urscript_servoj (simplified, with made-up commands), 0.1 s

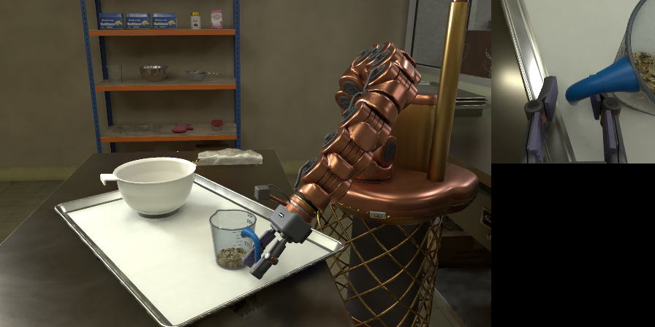R joints 7 12 -31 21 6 8 70, 719 106 39, 63 -30 -71, -45 -89 -2, 36. Torso joints 594. Camera 1277 602 488, -70 -65 -30, -68 73 -1
servoj([0.1170, 0.2157, -0.5393, 0.3637, 0.1115, 0.1342, 1.2219])
rq_move(159)
set_torso([0.594])

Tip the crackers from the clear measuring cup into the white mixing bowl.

servoj([0.1128, 0.2146, -0.5382, 0.3666, 0.1148, 0.1298, 1.2238])
rq_move(254)
